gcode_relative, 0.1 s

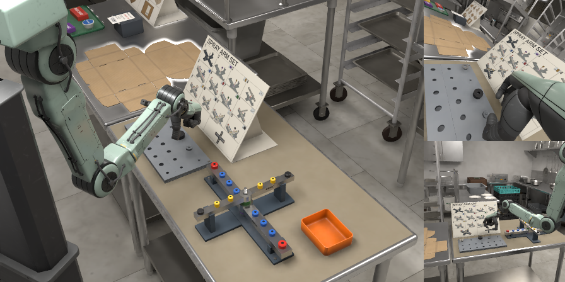R 608 29 103, 1 10 -100, 100 9 2, 25, tips 22 26 129, 22 87 130, 8 52 90, -14 48 79. Base. Camera -636 -864 1265, 66 42 -62, 50 -86 -4

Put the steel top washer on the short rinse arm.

G91 G1 X14.6 Y17.7 Z-2.0 A0.7 B0.6 C0.5 S25.1
